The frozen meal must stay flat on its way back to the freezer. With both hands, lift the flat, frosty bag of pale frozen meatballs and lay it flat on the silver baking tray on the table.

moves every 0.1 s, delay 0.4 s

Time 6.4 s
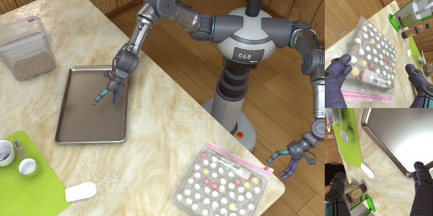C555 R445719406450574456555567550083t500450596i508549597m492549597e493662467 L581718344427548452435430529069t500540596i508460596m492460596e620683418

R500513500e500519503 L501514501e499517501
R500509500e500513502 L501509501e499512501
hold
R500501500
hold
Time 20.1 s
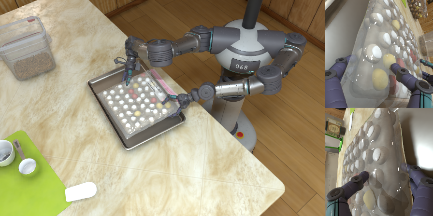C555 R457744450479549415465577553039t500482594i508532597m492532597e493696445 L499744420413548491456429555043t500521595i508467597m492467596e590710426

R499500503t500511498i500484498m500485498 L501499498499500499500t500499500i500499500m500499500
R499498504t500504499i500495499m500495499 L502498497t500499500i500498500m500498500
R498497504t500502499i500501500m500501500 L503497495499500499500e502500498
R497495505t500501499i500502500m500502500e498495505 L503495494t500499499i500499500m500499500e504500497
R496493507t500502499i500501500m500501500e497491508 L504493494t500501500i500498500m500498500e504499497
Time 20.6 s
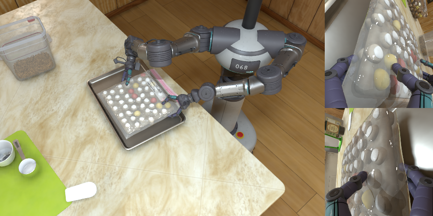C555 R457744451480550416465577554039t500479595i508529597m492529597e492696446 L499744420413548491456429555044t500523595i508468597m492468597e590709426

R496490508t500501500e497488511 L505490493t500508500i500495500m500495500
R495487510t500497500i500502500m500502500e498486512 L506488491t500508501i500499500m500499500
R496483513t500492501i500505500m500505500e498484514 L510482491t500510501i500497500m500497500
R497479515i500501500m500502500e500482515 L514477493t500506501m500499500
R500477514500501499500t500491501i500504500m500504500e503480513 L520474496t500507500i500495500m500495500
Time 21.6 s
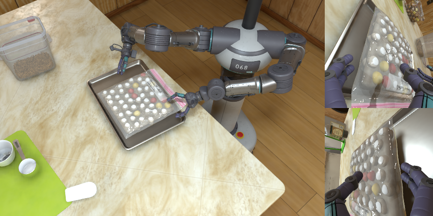C555 R454732460479551417466576555052t500471596i508534597m492535597e492683456 L508731414413549491455430556063t500535596i508461597m492461597e602700421

R506493449505510492500t500494500i500506500m500506500 L550488489500485500500i500502500m500503500
R514496451504511492500t500496500i500503500m500503500 L551492489500485500500i500503500
R521498453504511492500t500495500i500504500m500505500 L551495488500485500500
R527500455505511491500m500502500 L551497488500484500500
R533501460505511491500t500496500i500502500m500503500 L551500488500484500500
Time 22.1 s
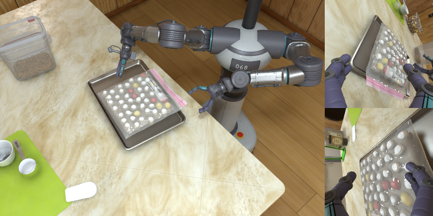C555 R455725439473561425485574565067t500463596i508541597m492541597e510679444 L533719409417549473444430545066t500538596i508460597m492461597e624691420

R536501466505511492500t500497500i500502500 L549504489500485500500
R532501475504509493500t500497500i500501500 L539506491500489500500e532510509
R526501484503507494500m500499500e530503502 L529506494500492500500e523510507
R522502489502506495500i500499500m500498500e519477520 L524506495500493499500e518508506
R523501489502505496500t500498500i500500499m500500499e512462532 L523506495500493499500
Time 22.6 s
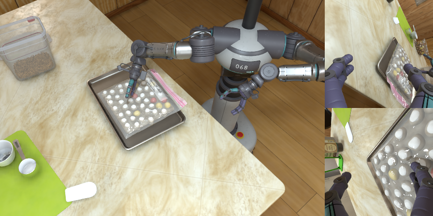C555 R468725418469570436508569572078t500457596i508545597m492546597e537683435 L558718403426548452435430530065t500538596i508462597m492462597e647691424

R532502488503506495500i500501500e511461539 L515505497501495500500
R543504488504509493500i500501500m500501500e512468541 L506502498
R549507493505510492500t500498500i500502500m500502500e512475539
R551509499505509493500t500499500i500500501m500501500e510483533
R552511502504509493500t500498500i500502500m500502500e510488528
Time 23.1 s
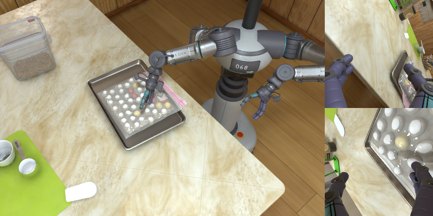C555 R482726410469577444524563574081t500453596i508546597m492546597e547672446 L573722400435549442431430519065t500538596i508462597m492462597e657696427

R551511503504509493500m500502500e509492522
R535508502503506495500e505496513
R514503501
R502501500500501499500
hold
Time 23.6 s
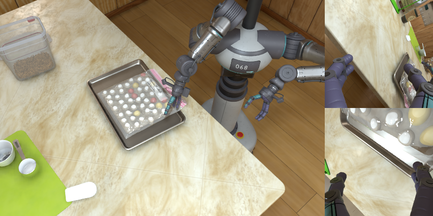C555 R509731409471585456544553573083t500451596i508548597m492548597e553663463 L574722400435549442431430518065t500538596i508462597m492462597e657696428

R500501501
R500509501
R500519501
R500523501
R500522501
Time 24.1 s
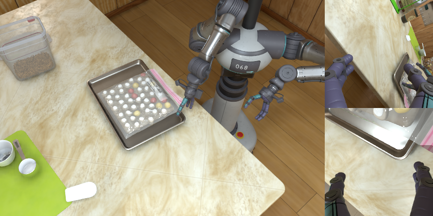C555 R515732409472586458548551572083t500450596i508549597m492549597e554663464 L574722400435549442431430518065t500538596i508462597m492462597e657696428

R498518500
R495513498
R490507496500501500500
R484502493499501500500
R477500491498501501500
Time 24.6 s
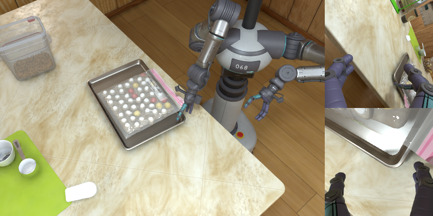C555 R515743410472586458548551572083t500450596i508549597m492549597e545663458 L574722400435549442431430518065t500538596i508462597m492462597e657696428

R472499490497502502500
R468498489497502503500i500491504
R467498489497502503500i500490505m500498501
R467498489497502503500i500488505
R468498490497501504500i500487506
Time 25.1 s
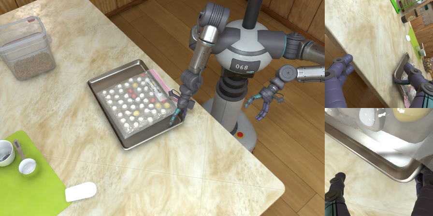C555 R506745406470585457549553569083t500450596i508557593m492551596e536664454 L574722400435549442431430518065t500538596i508462597m492462597e657696428

R468498490497501504500i500486506
R467498489497502503500i500485506
R467498489497502503500i500485506
R467498489496501503500i500485506
R467498489496501503500i500485505
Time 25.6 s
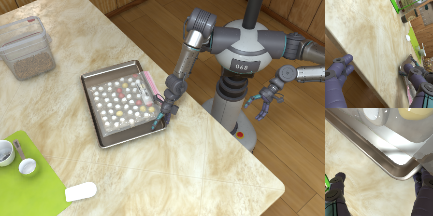C555 R489744400464581454550558564083t500450596i508554594m492549597e526668450 L574722400435549442431430518065t500538596i508462597m492462597e657696428

R468498489497501503500i500485505
R468498489497502504500i500485504
R468498489496502504500i500485504
R468498489496502503500
R470498489497501503500
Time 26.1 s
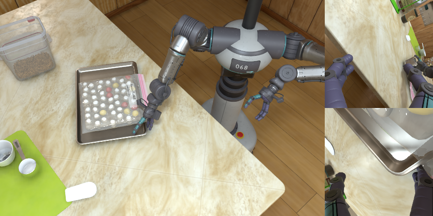C555 R471743393459577451549564559083t500450596i508551596m492549597e516673447 L574722400435549442431430518065t500538596i508462597m492462597e657696428

R474498491i500485504
R479498493498500502500
R489495496
R499491500
R505484502
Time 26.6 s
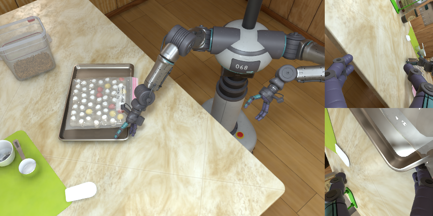C555 R457743388454573449549569554083t500450596i508549597m492549597e510680443 L574722399435549442431430518065t500538596i508462597m492462597e657696428

R505478503i500489503
R508474505i500499500
R512473509i500509498
R516473513i500512497
R519474516
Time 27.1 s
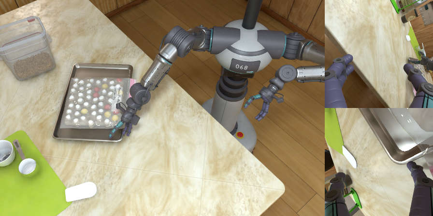C555 R457736388454572448548570553081t500450596i508537600m492549597e511679444 L574722400435549442431430518065t500538596i508462597m492462597e657696428

R521474517i500505498
R521475517
R513483512
R505493505
hold
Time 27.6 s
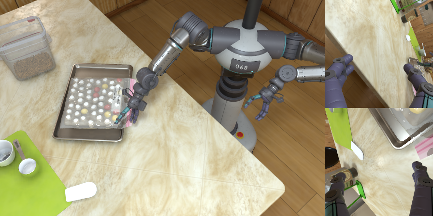C555 R465723395454572448548570553083t500450596i508548597m492549597e522668451 L574722400435549442431430518065t500538596i508462597m492462597e657696428

hold
hold
hold
hold
hold
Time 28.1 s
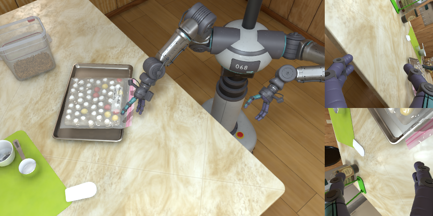C555 R468719398454572448548570553083t500450596i508549597m492549597e527665454 L574722400435549442431430518065t500538596i508462597m492462597e657696428

hold
hold
hold
hold
hold
